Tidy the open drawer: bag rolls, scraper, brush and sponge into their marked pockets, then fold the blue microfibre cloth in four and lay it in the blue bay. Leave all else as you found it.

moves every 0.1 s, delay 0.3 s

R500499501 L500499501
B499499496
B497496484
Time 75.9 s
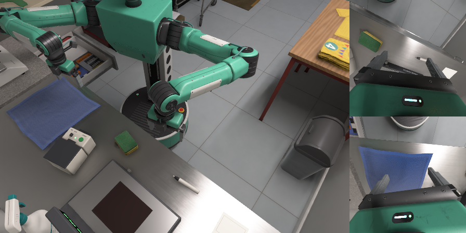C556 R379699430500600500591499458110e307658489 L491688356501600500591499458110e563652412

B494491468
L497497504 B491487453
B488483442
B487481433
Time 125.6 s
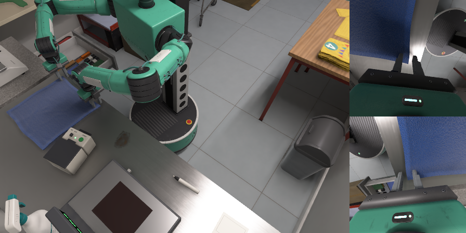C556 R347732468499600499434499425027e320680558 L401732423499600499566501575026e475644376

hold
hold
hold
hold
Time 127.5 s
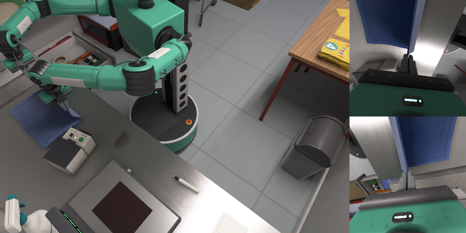C556 R325704441500600500434500425003e325667533 L379704396501600501567499575002e470640380

R476531471 L477531470498500501500
R479531474 L480532474
R482530478 L483530478
R485526482 L485527482
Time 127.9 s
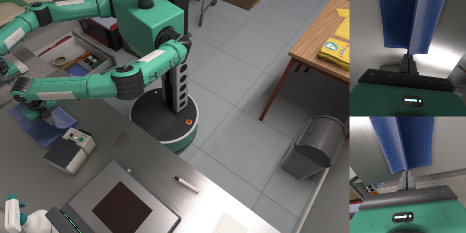C556 R312712426501600500434501425003e330669517 L366711381501600501567499575002e459647382

R488522486 L489522485
R491518489 L491517489
R495510495 L496509494
L499503499
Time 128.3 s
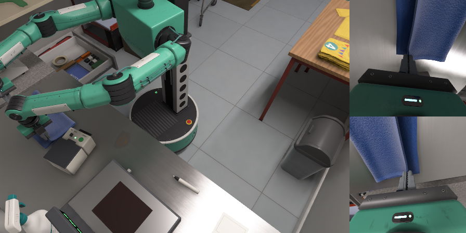C556 R303725415500600500434500425003e339675501 L357725370500600500567500575002e449658384

R501499502
hold
hold
hold
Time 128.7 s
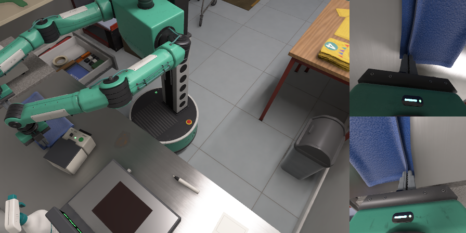C556 R301729412500600500434500425003e341677498 L355729368500600500567500575002e447661385

hold
L501498502
R502499503
hold
R501499502
